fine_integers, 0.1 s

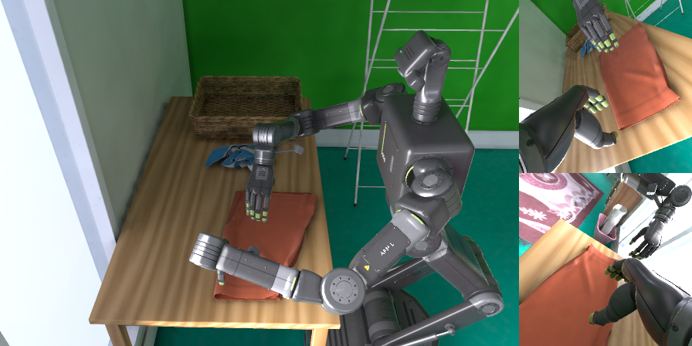R 433 15 152, 0 0 -100, 17 99 0, 85, tips 15 -3 124, 21 97 125, 4 97 125, -13 97 122, -28 97 106. L 548 246 133, 0 -1 -100, -3 100 -1, 55, tips 15 -12 124, 21 -82 125, 4 -82 125, -12 -83 122, -28 -85 109. Base. Camera 435 1017 1080, 1 -78 -62, -100 -2 0
43342,1541,15231,-2718,-31264,0,8531,1489,-332,12445,2083,9688,12526,353,9709,12499,-1251,9741,12157,-2779,9739,10597,54807,24644,13258,436,-31410,96,5500,1524,-1184,12437,2093,-8178,12537,418,-8191,12525,-1227,-8306,12196,-2773,-8453,10915,0,0,0

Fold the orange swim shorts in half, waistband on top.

43206,3291,15054,-2423,-31278,81,7756,1489,65,12495,2083,9392,12576,353,9512,12499,-1251,9396,12158,-2780,9496,10744,54711,24326,12693,368,-31406,168,5527,1539,-1132,12439,2095,-8213,12530,415,-8149,12521,-1232,-8287,12194,-2777,-8457,10913,3,-3,-1
